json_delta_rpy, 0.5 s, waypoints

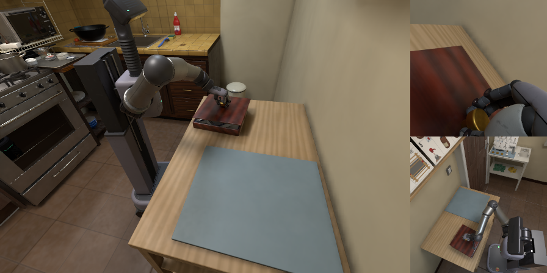R 456 -29 87, 15 -1 -99, 98 -17 15, 14, tips 13 26 104, 20 53 105, 4 53 105, -9 35 47. Base. Camera 417 -832 577, -6 75 -66, 100 3 -5

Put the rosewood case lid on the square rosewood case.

{"arm": {"position": {"x": -8.2, "y": 1.7, "z": -1.2}, "rotation": {"roll": -0.1, "pitch": 0.3, "yaw": 0.0}, "grip": 0.01, "thumb": {"thumb_x": 1.5, "thumb_y": 12.7, "thumb_z": -3.6}, "index": {"index_x": -2.0, "index_y": -10.0, "index_z": -3.0}, "middle": {"middle_x": 1.0, "middle_y": -5.0, "middle_z": -2.0}, "ring": {"ring_x": 0.0, "ring_y": 1.0, "ring_z": 0.0}}, "base": {"forward": 0.0, "left": -0.1, "turn_left": 0.0}}
